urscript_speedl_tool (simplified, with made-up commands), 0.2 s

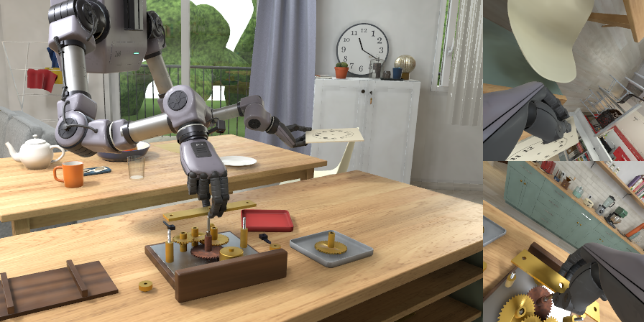R -53 320 927, 0 100 0, 48 0 -88, 27, tips 15 25 124, 22 67 125, 5 67 126, -12 42 56, -28 40 51. L 255 303 1758, 95 -22 24, -22 -97 -6, 0, tips 15 -40 124, 21 -52 125, 5 -53 125, -11 -53 121, -29 -52 108. Base. Camera 1301, 1 23 97, 100 -2 0

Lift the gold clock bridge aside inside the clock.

right: speedl(in_tool([0.000, 0.186, 0.044, 0.00, 0.00, 0.00]), a=5)
right: rq_move(221)
right: set_thumb([0.000, 0.000, 0.000])
right: set_index([0.000, 0.000, 0.000])
right: set_middle([0.000, 0.000, 0.000])
right: set_ring([0.000, 0.000, 0.000])
right: set_little([0.000, 0.000, 0.000])
left: speedl(in_tool([0.000, 0.000, 0.000, 0.00, 0.00, 0.00]), a=5)
left: rq_move(255)
left: set_thumb([0.000, 0.000, 0.000])
left: set_index([0.000, 0.000, 0.000])
left: set_middle([0.000, 0.000, 0.000])
left: set_ring([0.000, 0.000, 0.000])
left: set_little([0.000, -0.007, 0.001])
set_base([0.000, 0.000, 0.00])
